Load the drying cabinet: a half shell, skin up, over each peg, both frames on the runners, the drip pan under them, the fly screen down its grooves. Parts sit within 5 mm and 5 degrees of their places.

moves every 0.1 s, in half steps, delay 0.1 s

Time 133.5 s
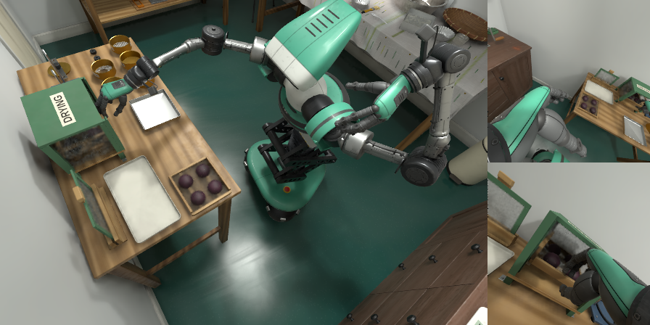C560 R391690408461588473427453450022t515528624i524565625m507565625r490540566l478539559e481671499 L576616364433564538530477592096t515512623i521394624m504394625r487393622l472396602e647654343

R462504476
R463504477
R474512485
R486518491
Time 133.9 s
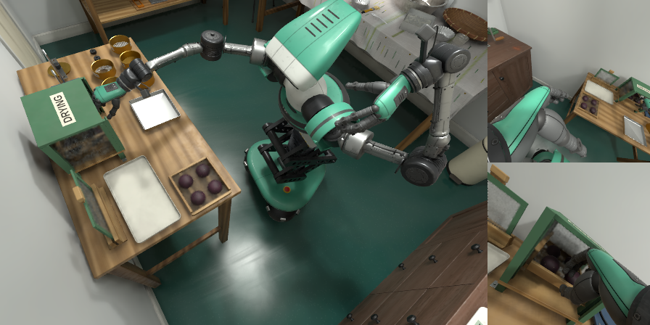C560 R385692404462588473427453450022t515528624i524565625m507565625r490540566l478539559e481672489 L575616364433564538530476592096t515512623i521394624m504394625r487393622l472396602e647654343

R493522496
R499528497
hold
R501504503
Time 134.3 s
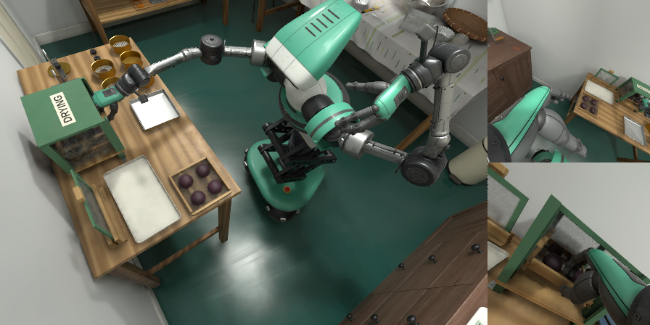C560 R384697403461588473427453451022t515528624i524565625m507566625r490540566l478539559e480674488 L575616364433564538530476592096t515512623i521394624m504394625r487393622l472396602e647654343

hold
R500500500
hold
hold
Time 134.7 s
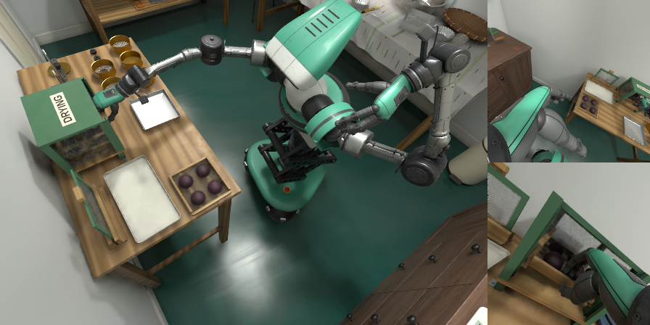C560 R384697403461588473427453451022t515528624i524565625m507566625r490540566l478539559e480674488 L575616364433564538530476592096t515512623i521394624m504394625r487393622l472396602e647654343

Rt500504500i500495500m500495500
hold
Rt500504500i499495500m500495500
Rt500504500i499495500m500495500
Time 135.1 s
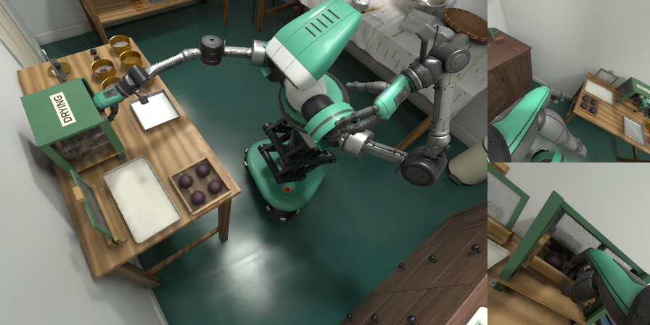C560 R384697403461588473427453451013t516532624i524560625m507560625r490540566l478539559e480674488 L575616364433564538530476592096t515512623i521394624m504394625r487393622l472396602e647654343

Ri500495500m500495500
Rt499504500i500495500m500495500
Rt499499500i500496500m500495500
Rt500504499i499497499m500498499
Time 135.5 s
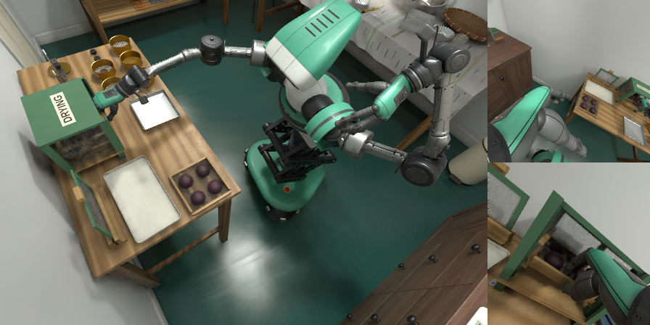C560 R384697403461588473427453451008t515534625i524557626m507557626r490540566l478539559e480674488 L575616364433564538530476592096t515512623i521394624m504394625r487393622l472396602e647654343

Rt501512496i498494497m499495497r500501498l501500498
Rt502521492i498491496m499493495r500500497
Rt503521492i498491496m499492495l501501497
Rt503520492i498490496m499491495r500500497
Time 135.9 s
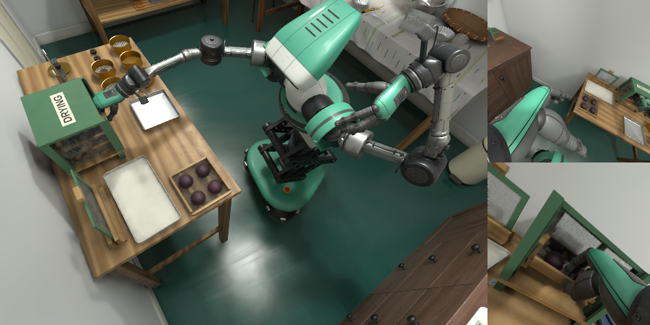C560 R384697403461588473427453450005t515536624i523555625m506556625r490540563l479540557e480674488 L575616364433564538530476592096t515512623i521394624m504394625r487393622l472396602e647654343

Rr500500497l501500498
Rt502519493r500500497l500500498
Rr500500497l500500498
hold
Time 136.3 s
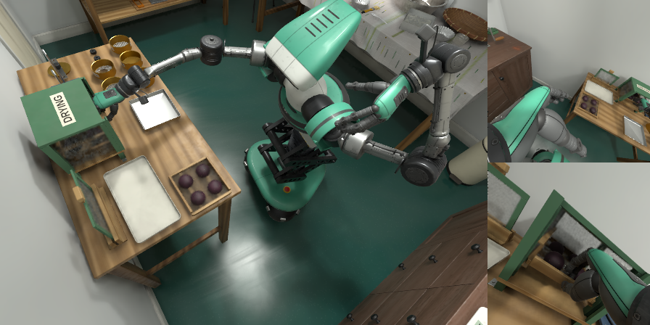C560 R384697403461588473427453450004t515536624i523555625m506556625r490540559l479540554e480674487 L575616364433564538530476592096t515512623i521394624m504394625r487393622l472396602e647654343

Rt503519493r500501497l500501498
R501496503
R499494502
Rr499501498l500501498
hold
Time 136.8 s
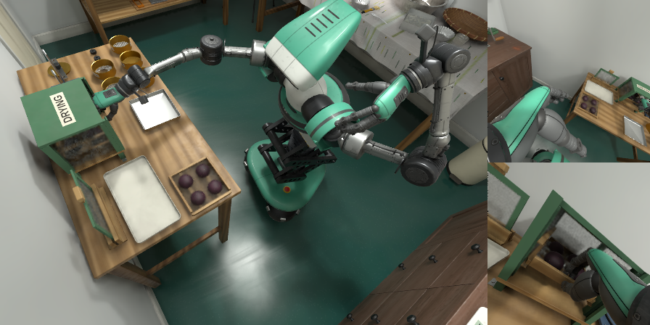C560 R383696403461588473427453450004t515536624i523555625m506556625r490541557l478541552e480674487 L575616364433564538530476592096t515512623i521394624m504394625r487393622l472396602e647654343

hold
Rr500501499l501498501
Rr500501500
R502498501
Rl501499502
Rl501499502
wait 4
R503490503499498502500
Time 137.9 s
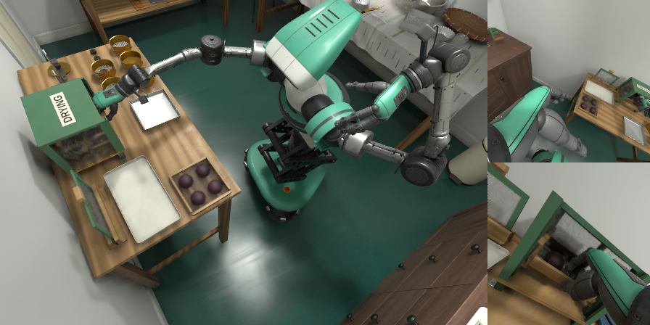C560 R384697403461588473427453450004t515536624i523555625m506556625r490542557l479539554e480674488 L575616364433564538530476592096t515512623i521394624m504394625r487393622l472396602e647654343

R508484507497498503500
R521486518496498505500
R536492525
R545496530499500504500e507492574
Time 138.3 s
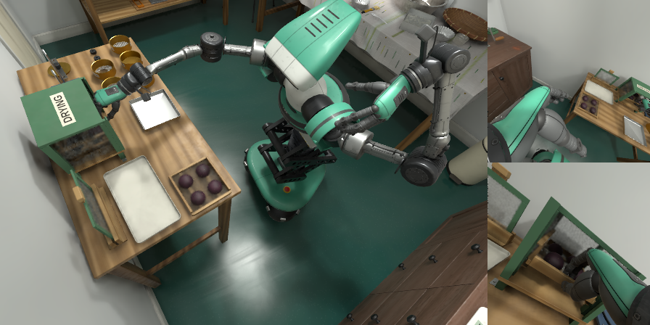C560 R387695406460587472429451450005t515536624i523556625m506556625r490542557l479539554e480673496 L575616364433564538530476592096t515512623i521394624m504394625r487393622l472396602e647654343

R547496531497500503500
R547498531
R547498531497500501500
R549498531
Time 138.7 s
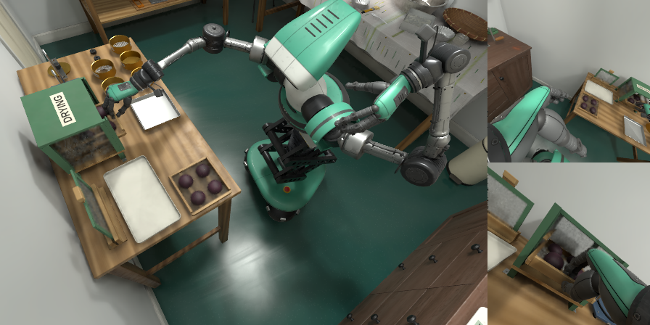C560 R397695413458586470429449451005t515536624i523556625m506556625r490542557l479539554e482673509 L575616364433564538530476592096t515512623i521394624m504394625r487393622l472396602e647654343

R550498534499498502500
R551496536
R552496534
R552498534
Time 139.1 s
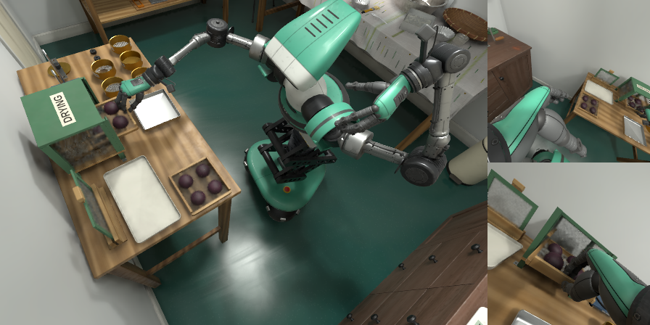C560 R406695419458586470430448451005t515536624i523556625m506556625r490542557l479539554e486674520 L575616364433564538530476592096t515512623i521394624m504394625r487393622l472396602e647654343

R552500534
R551500536
R552498534
R552498534
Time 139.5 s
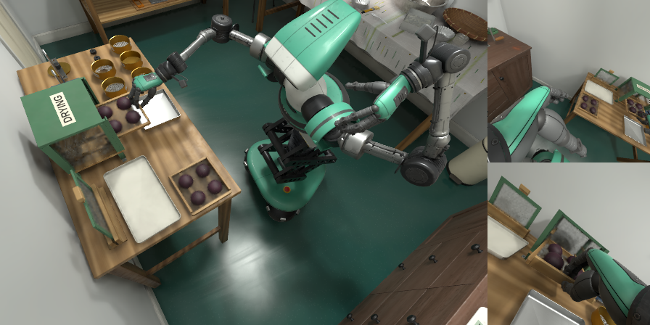C560 R416695427458586470430448451005t515536624i523556625m506556625r490542557l479539554e491675530 L575616364433564538530476592096t515512623i521394624m504394625r487393622l472396602e647654343

R552498533
R554500527
R560502516
R566508491e512496515
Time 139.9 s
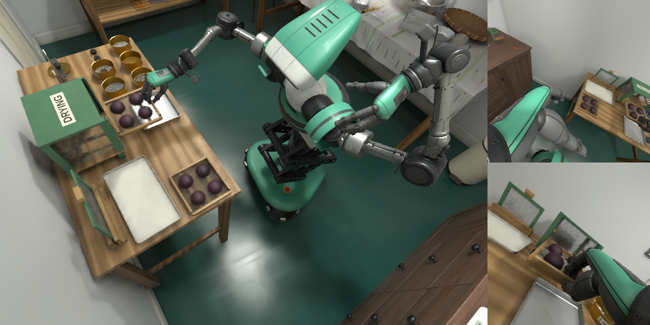C560 R427695432458586470430448451005t515536624i523556625m506556625r490542557l479539554e496676538 L575616364433564538530476592096t515512623i521394624m504394625r487393622l472396602e647654343

R568510468501500498500
R569512452
R570514450503500499500
R569514452
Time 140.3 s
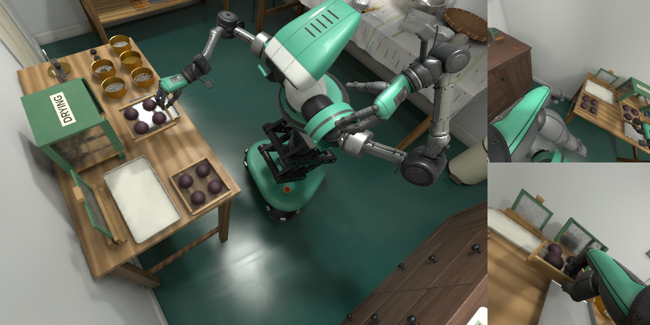C560 R443698423459587471429450450005t515536624i523556625m506556625r490542557l479539554e494675535 L575616364433564538530476592096t515512623i521394624m504394625r487393622l472396602e647654343

R569512452
R569512452500500500500
R569514452
R566516455501500498500
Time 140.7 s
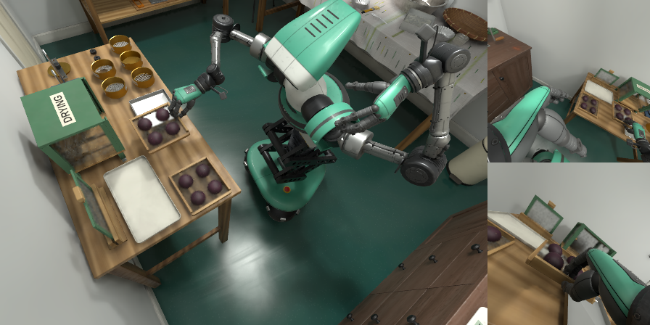C560 R455701415459587472429450450005t515536624i523556625m506556625r490542557l479539554e489676528 L575616364433564538530476592096t515512623i521394624m504394625r487393622l472396602e647654343

R560520459
R541528472e484502465
R522534486
R506524496
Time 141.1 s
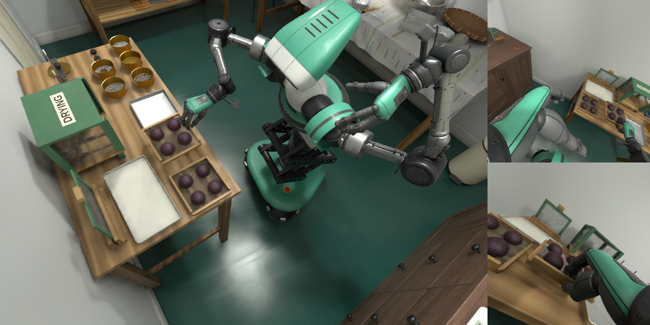C560 R464707409460587472428451450005t515536624i523556625m506556625r490542557l479539554e486676521 L575616364433564538530476592096t515512623i521394624m504394625r487393622l472396602e647654343

hold
hold
hold
R502516501499500502500
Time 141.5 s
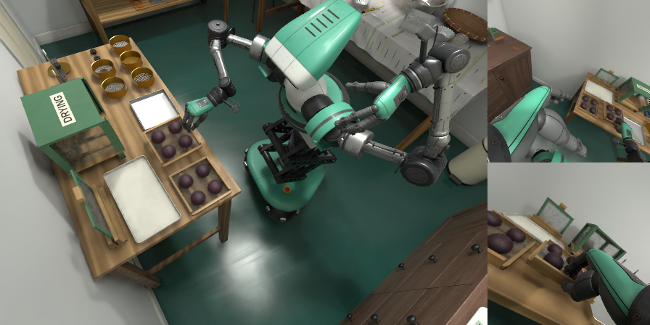C560 R464708409460587472428451450005t515536623i523556625m506556625r490542557l479539554e485677520 L575616364433564538530476592096t515512623i521394624m504394625r487393622l472396602e647654343

R502534501
R502544501
R500536500
R500528500
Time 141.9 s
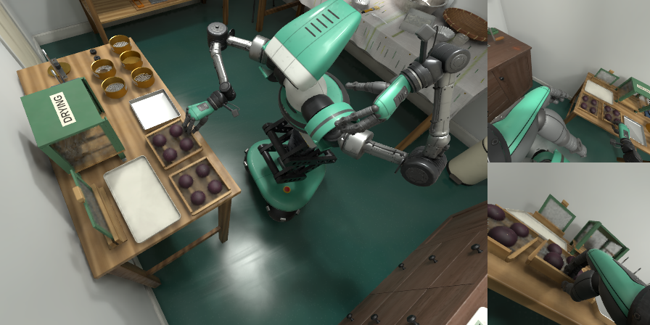C560 R464715409460587472429451450005t515537623i523556625m506556625r490542557l479539554e485680520 L575616364433564538530476592096t515512623i521394624m504394625r487393622l472396602e647654343

R502520501
R502510501
hold
hold
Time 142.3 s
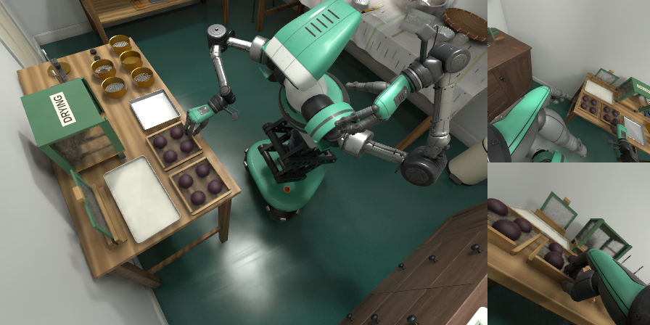C560 R464718409460587472429451450005t515537623i523556625m506556625r490542557l479539554e485682520 L575616364433564538530476592096t515512623i521394624m504394625r487393622l472396602e647654343

R500498500
hold
hold
R500500500
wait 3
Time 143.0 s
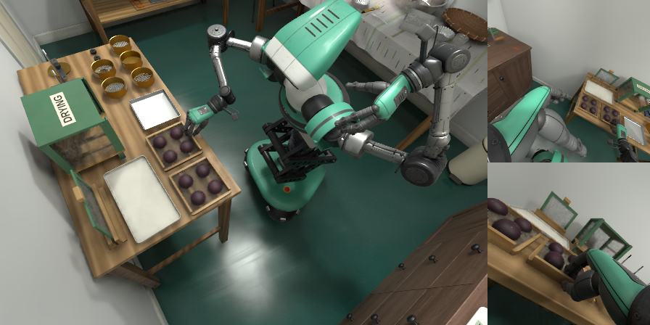C560 R464719409460587472429451450005t515537624i523556625m506556625r490542557l479539554e485682520 L575616364433564538530476592096t515512623i521394624m504394625r487393622l472396602e647654343

Rt502514495i499492497m500493496l500499501
R500498500t501505499i500497499m500497499
Rt500499500i500501500m500501500l500501500
Rt500499500m500501500l500501500
Rt500499500i499502500m500502500
Rt500499500i500502500m500502500l501500500
Rt500495500i500507500m500506500r500499501l501500501
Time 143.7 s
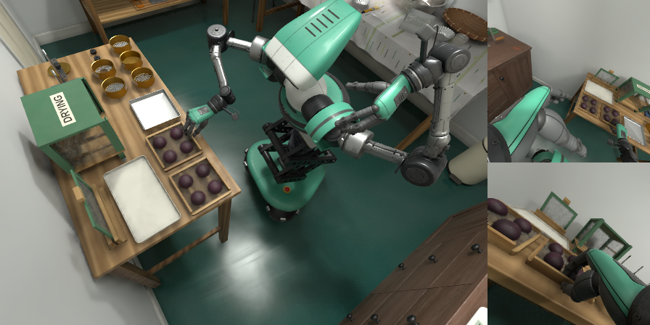C560 R464718409460587472429451450011t515534624i523559626m506559625r490543556l478539554e485682520 L575616364433564538530476592096t515512623i521394624m504394625r487393622l472396602e647654343

Rt500493500i500507500m500506500r500500503l501500502
Rt500495500i500505500m500505500r500499504
Rr500497504l500500502
Rr500498506l500500502
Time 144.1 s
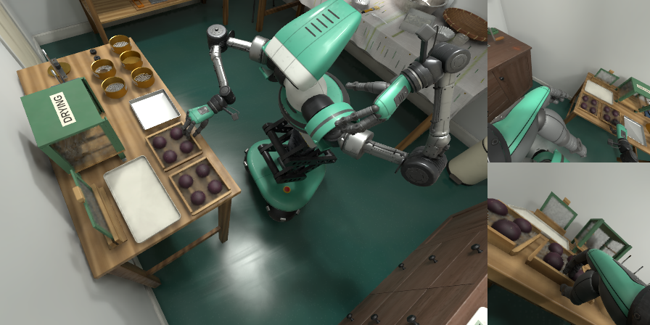C560 R464718409460587472429450450020t515530624i523565626m506565625r490540561l478539556e485682520 L575616364433564538530476592096t515512623i521394624m504394625r487393622l472396602e647654343

Rt500497501
R500498500l501500502
R500478500r500500502
R500456500501502498500t500497501l500500502
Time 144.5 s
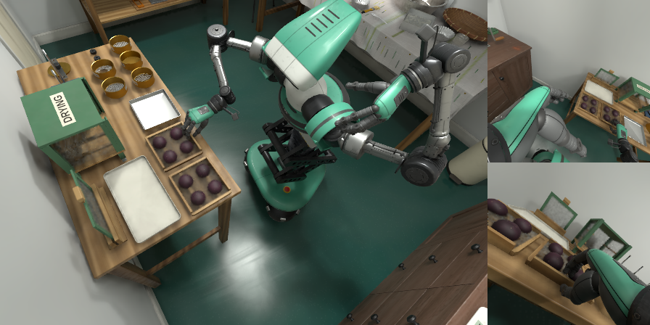C560 R464716409460587472429451450023t515528624i523565626m506565625r490540565l479539558e485682520 L575616364433564538530476592096t515512623i521394624m504394625r487393622l472396602e647654343

R492434497497506495500r500500501
R483430494497512490500t500501500l500500501
R467438491492522485500
R458448488492528480500
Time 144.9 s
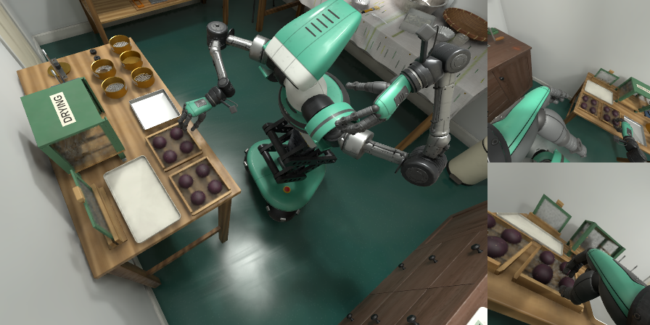C560 R459704408464589473420455460022t515528625i523565626m506565625r490540566l478539560e484676517 L576616364433564538530477592096t515512623i521394624m504394625r487393622l472396602e647654343

R454456486491530478500e488474460
R456458487491530478500
R461464489490528480500
R467470491492522485500
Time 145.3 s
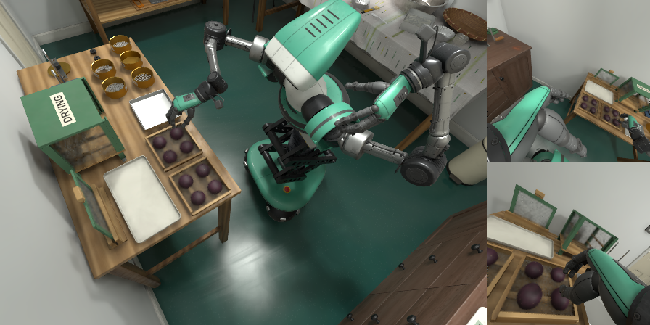C560 R452697405472592474409465477022t515528625i523565626m506565625r490540566l478539560e482672509 L575616364433564538530476592096t515512623i521394624m504394625r487393622l472396602e647654343

R480482495495514490500
hold
R500498500
hold
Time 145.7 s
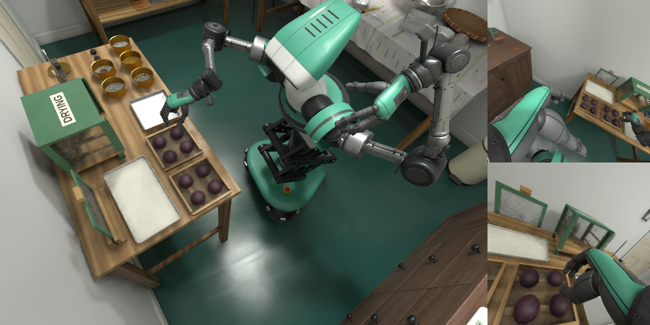C560 R450695405474593474406469484022t515528625i523565626m506565625r490540566l478539560e482671507 L575616364433564538530476592096t515512623i521394624m504394625r487393622l472396602e647654343

hold
Rt500499500i500502500
Rt500491501i500512502m500492494
Rt500477502i497527502m499481477
Rt500466499i495533499m500479461
Rt500468497i495528496m500488463
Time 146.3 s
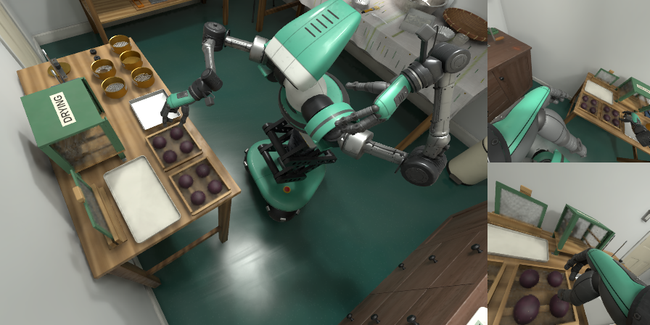C560 R450695405474593474406469484052t515502626i520595627m505544595r490540566l478539560e482671507 L575616364433564538530476592096t515512623i521394624m504394625r487393622l472396602e647654343

Ri494516496m501496474
hold
Rm500499494
Rm500501496
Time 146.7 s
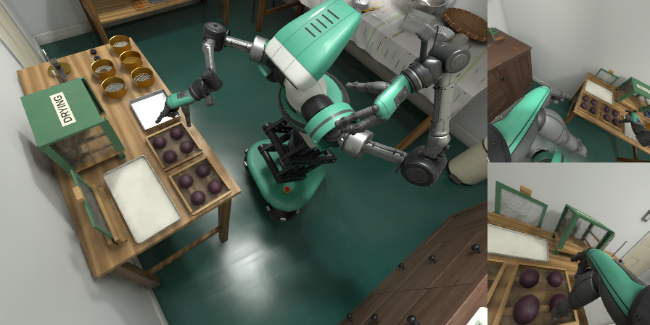C560 R450695405474593474406469484071t515488623i515606624m506543577r490540566l478539560e482671507 L575616364433564538530476592096t515512623i521394624m504394625r487393622l472396602e647654343

R494504498499504497500t500505502i500495502
R482512496496512492500t500511502i500489502
R471520492494518485500t500512501i500489501
R463524490493524483500t500512500i500488500
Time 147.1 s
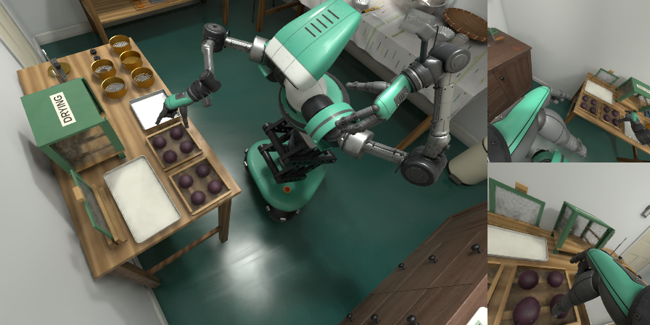C560 R447697404477594473404474491059t515496624i515596626m506544574r490540566l478539560e481672504 L576616364433564538530477592096t515512623i521394624m504394625r487393622l472396602e647654343

R461526489492526480500i500489500
R461526489492526480500i500495500
R461526491491526482500t500502498i500495500
R461526491491526482500t500503500
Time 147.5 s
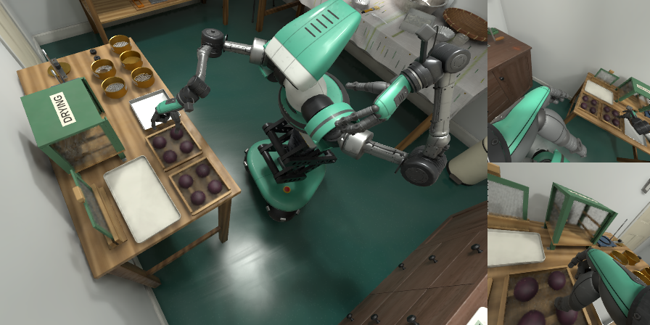C560 R438703401486595471401488511045t515505624i515586625m506544574r490540566l478539560e480674497 L575616364433564538530477592096t515512623i521394624m504394625r487393622l472396602e647654343

R461526491491526482500t500502500i500499500
R465522490491524482500t500507500i500494500m500500499r500500499
R475516494494518487500t500501500i500499500m501500500r500501500
Rt500504500i500495500
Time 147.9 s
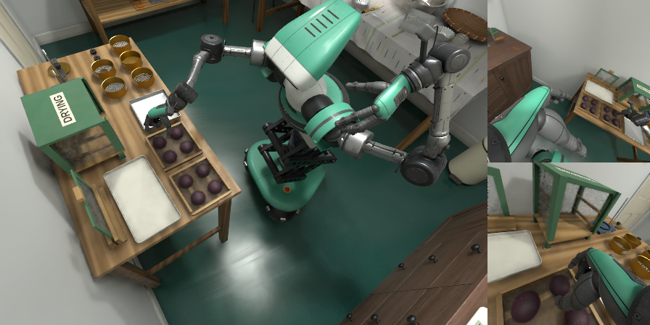C560 R432707399492595469403500526039t515509624i515582625m506544574r490540566l478539560e480676491 L575616364433564538530476592096t515512623i521394624m504394625r487393622l472396602e647654343

Rt500499500i500503500m500500501r500500501
Rt500501500i500502500
Rt500499500
R500502500
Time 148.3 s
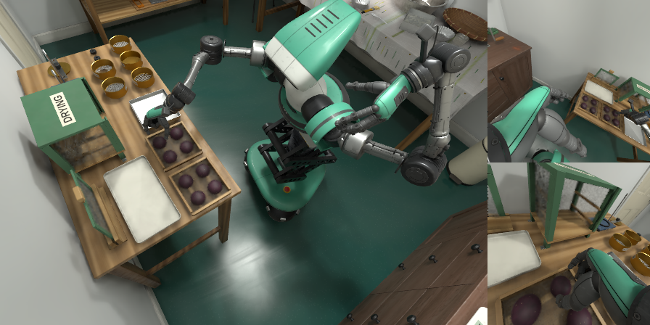C560 R432707399491595468403500526040t515509624i515584625m506544575r490540567l479539560e480676491 L575616364433564538530476592096t515512623i521394624m504394625r487393622l472396602e647654343

R498516499
R498534499
R500544500
R500542500
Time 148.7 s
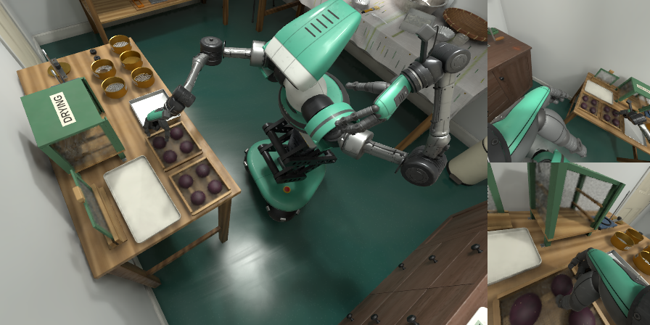C560 R432713399491595468403500526040t515509624i515584625m506544575r490540567l479539560e480678491 L575616364433564538530476592096t515512623i521394624m504394625r487393622l472396602e647654343

R500540500
R500534500
R500522500
hold
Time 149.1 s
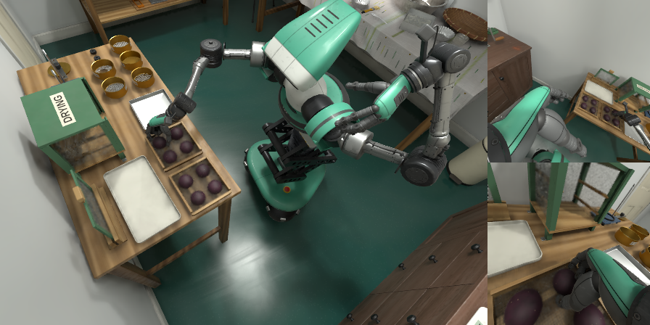C560 R432719399491594468403500526040t515509624i515584625m506544575r490540567l479539560e480681492 L576615364433564538530477592096t515512623i521394624m504394625r487393622l472396602e647654343

Rt500501500
hold
Rt499501500
Rt499505500i500495500
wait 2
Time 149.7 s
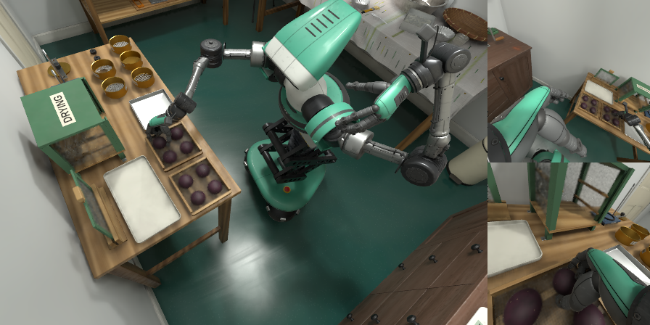C560 R432719399491594468403500526040t516509624i515583625m506544575r490540567l479539560e480681492 L576616364433564538530477592096t515512623i521394624m504394625r487393622l472396602e647654343

Ri500495500
R500506500i500495500
Rt499500500
Ri500495500
Ri500495500
Ri500495500
